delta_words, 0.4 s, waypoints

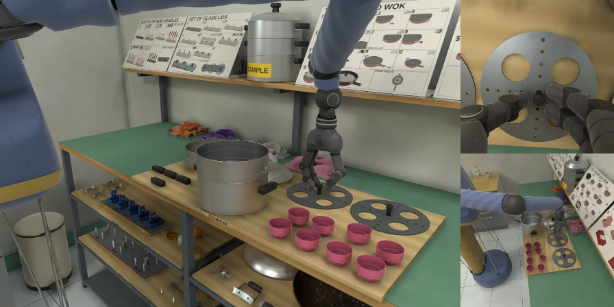R 279 420 1001, 0 100 0, -73 0 69, 23, tips 0 -24 177, 15 22 178, -15 22 178. Camera 473, 0 31 95, 100 0 0

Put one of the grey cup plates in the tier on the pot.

R left 1 down 3 near 1 tipaway 0 close 16t500509500i500491500m500491500
